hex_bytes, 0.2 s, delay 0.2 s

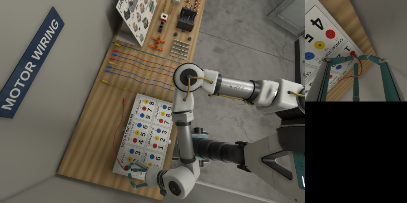R -18 744 -170, -60 80 -4, -80 -60 -5, 20, tips 0 -16 200, 14 8 199, -15 8 200. Base. Camera 847, 11 96 24, 99 -12 0

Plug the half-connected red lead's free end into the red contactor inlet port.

5DC83A7D9A178BD682E22800800800800800800800800800800800800
